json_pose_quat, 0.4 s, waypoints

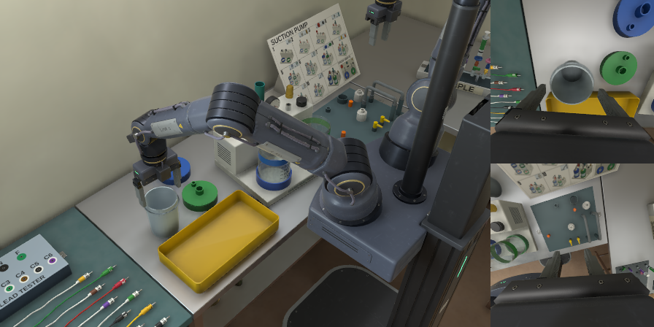R 350 -382 325, 0 0 -100, -17 -98 0, 46. L 465 454 143, 0 0 -100, -8 -100 0, 103. Base. Camera -383 999 1121, 52 -54 -66, -72 -70 0
{"right": {"position": [0.350, -0.382, 0.325], "rotation": [0.001, -0.996, 0.088, 0.002], "gripper": 0.046}, "left": {"position": [0.465, 0.454, 0.143], "rotation": [0.001, 0.999, -0.041, -0.001], "gripper": 0.103}, "base": [0.000, 0.000, 0.000]}

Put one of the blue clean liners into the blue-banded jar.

{"right": {"rotation": [0.002, -0.996, 0.088, 0.002]}, "left": {"position": [0.468, 0.454, 0.119]}}
